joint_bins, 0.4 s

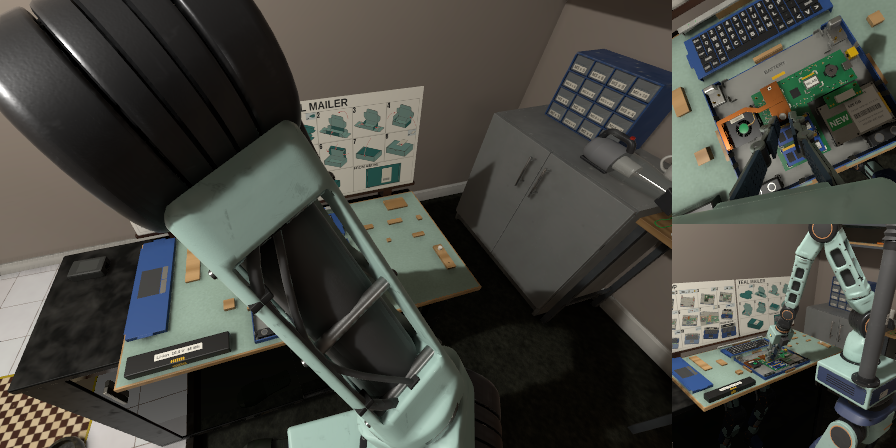R joints -60 28 -35 142 -6 -5 46, 408 120 53, 41 -6 -91, -16 -99 0, 20. Torso joints 408. Base. Camera -2 117 685, 68 -16 -72, -23 -97 0

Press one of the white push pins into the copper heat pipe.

122 120 121 128 128 136 126 37 128 128 128 128
